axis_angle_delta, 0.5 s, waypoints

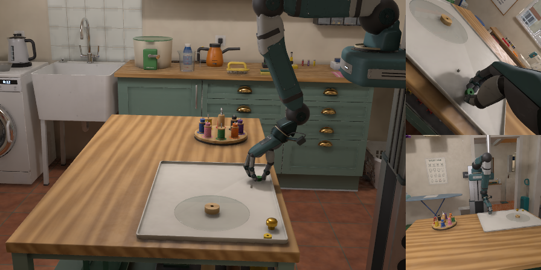R 388 93 881, 1 0 -100, 97 23 1, 13, tips 15 34 124, 24 61 125, 6 63 125. Base. Camera 399 1516 1469, 12 -94 -31, -99 -13 2

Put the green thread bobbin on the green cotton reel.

position: 2.5 -5.9 6.1; rotation: 0.00 -0.01 -1.00 10.1; gripper: 0.0; thumb: 0.1 1.0 -0.3; index: -0.1 -0.5 -0.2; middle: 0.0 -0.5 -0.2
base: 0.0 0.0 0.0
